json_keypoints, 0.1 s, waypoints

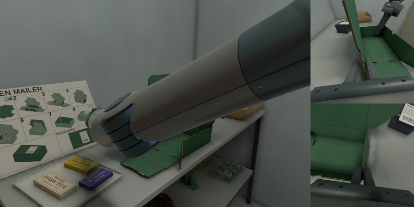R 596 -260 795, 44 1 -90, -2 -100 -2, 9. L 725 -15 799, -4 -84 -54, -100 1 5, 30. Base. Camera 160 586 1161, 63 -74 -24, -76 -65 1
{"right": {"points": [542.5, -261.2, 902.4, 596.2, -245.5, 795.3, 595.6, -274.2, 794.7]}, "left": {"points": [729.2, 85.5, 864.4, 700.2, -14.8, 800.3, 749.7, -15.3, 798.0]}, "base": [0.0, 0.0, 0.000]}

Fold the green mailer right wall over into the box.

{"right": {"points": [542.9, -260.7, 901.1, 596.2, -246.0, 793.8, 595.7, -272.1, 793.2]}, "left": {"points": [734.1, 175.5, 879.2, 705.1, 76.5, 813.0, 754.6, 76.8, 809.6]}, "base": [-0.2, -0.2, 0.000]}
